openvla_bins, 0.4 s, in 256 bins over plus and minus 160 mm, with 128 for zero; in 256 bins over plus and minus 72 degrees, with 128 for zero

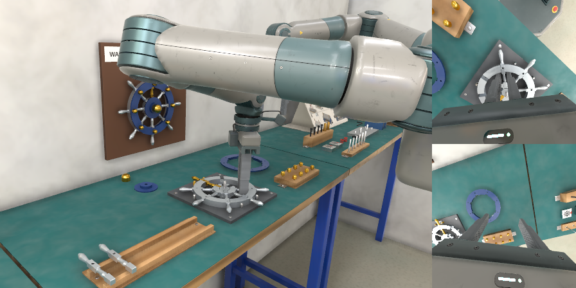R 195 -111 1179, -5 96 29, 90 -8 42, 87. L 73 119 923, -4 96 29, 10 29 -95, 16. Base. Camera 1186, 4 -96 -29

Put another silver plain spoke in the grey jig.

128 128 128 128 128 128 173 124 104 113 128 122 126 32 128 128 128
